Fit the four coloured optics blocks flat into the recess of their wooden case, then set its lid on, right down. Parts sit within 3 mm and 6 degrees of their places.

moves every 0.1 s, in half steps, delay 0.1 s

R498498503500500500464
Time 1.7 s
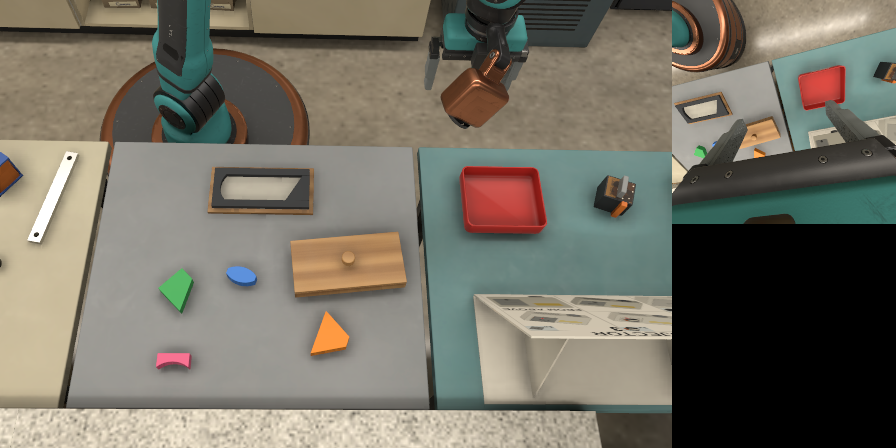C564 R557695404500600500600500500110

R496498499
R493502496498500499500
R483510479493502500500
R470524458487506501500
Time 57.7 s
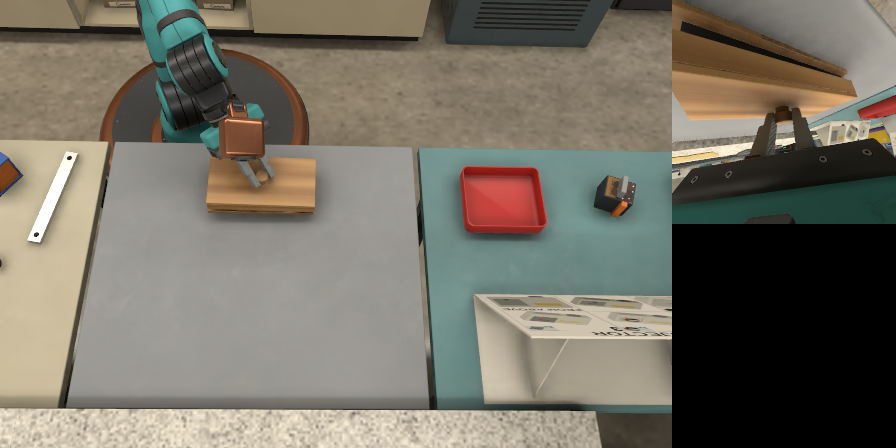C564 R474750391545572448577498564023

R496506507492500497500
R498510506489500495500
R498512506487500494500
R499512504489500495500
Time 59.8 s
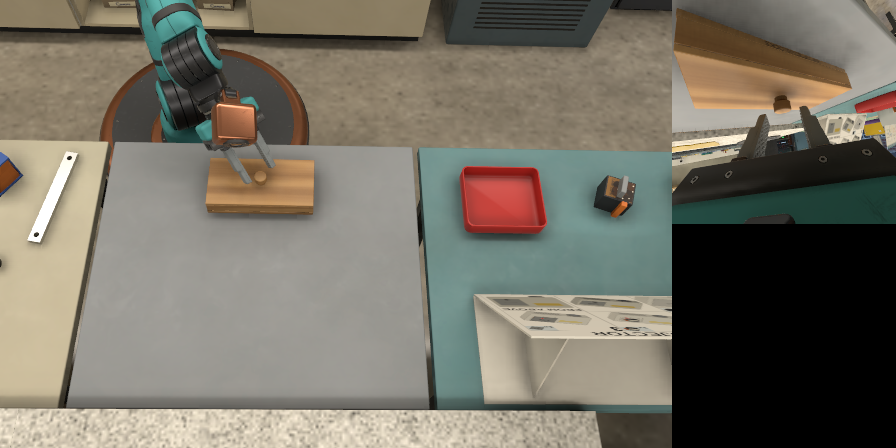C564 R472747394548566442577500564044

R459412554
R460418553
R469438539
R481458525
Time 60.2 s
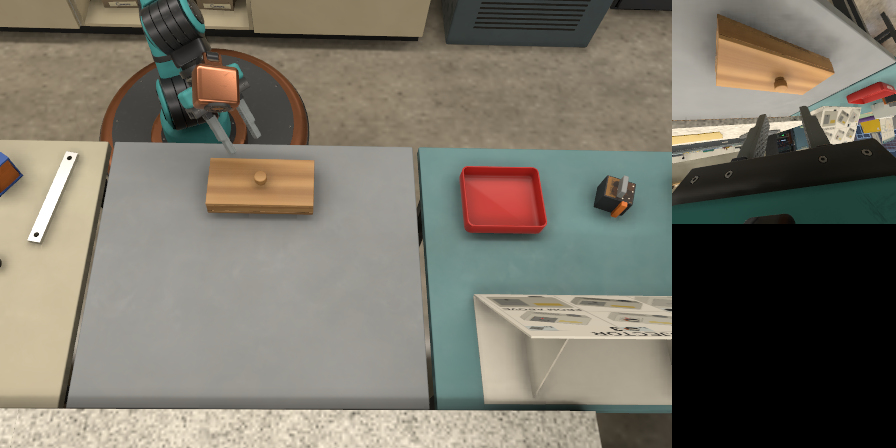C564 R466734402548566442577500564044

hold
R498490503
hold
R500498500
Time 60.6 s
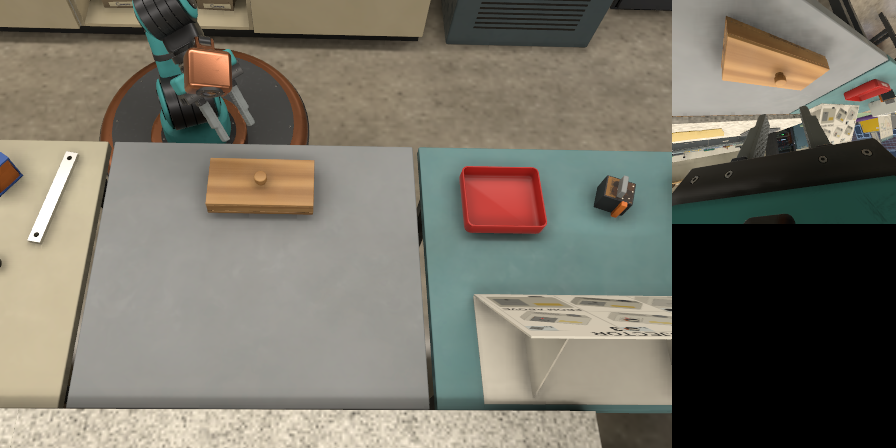C564 R464730404548566442577500564044

hold
hold
hold
hold
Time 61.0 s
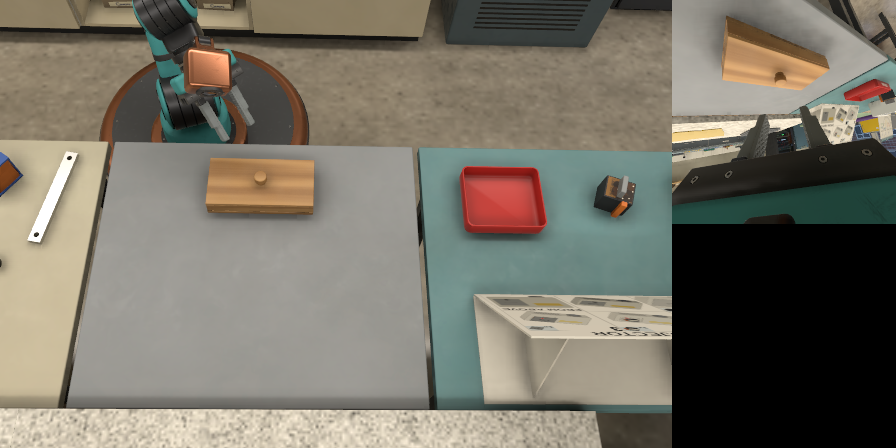C564 R464730404548566442577500564044

hold
hold
hold
hold
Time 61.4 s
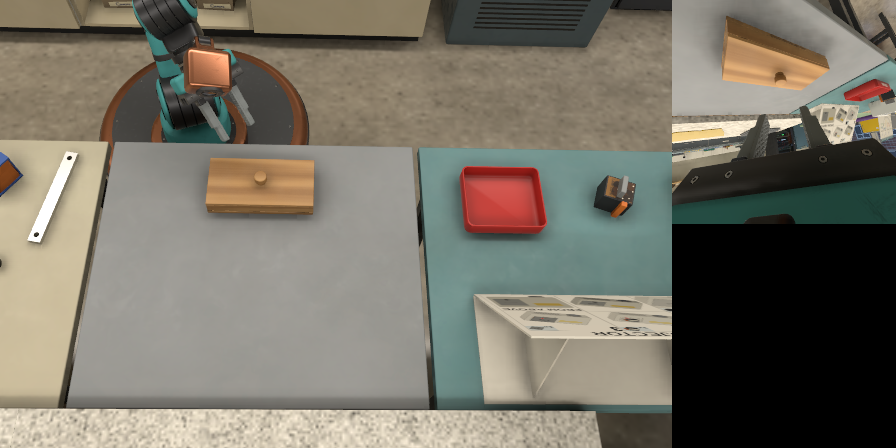C564 R464730404548566442577500564044

done
